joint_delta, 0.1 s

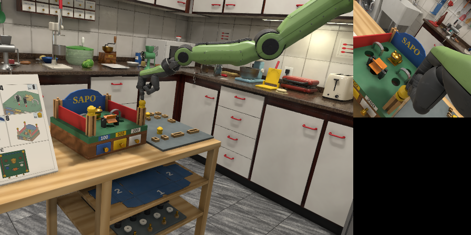R joints 40 12 41 -35 16, 712 -313 992, 18 -1 -98, 93 -33 17, 0, tips 21 44 80, 17 48 124, 6 43 74, -10 40 66. Torso joints 929. Base. Camera 604 718 1225, -3 -96 -28, -99 -1 12

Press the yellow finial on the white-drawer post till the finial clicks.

R492501527479501500t501501501i500500500m500500500r500500500 B500500500
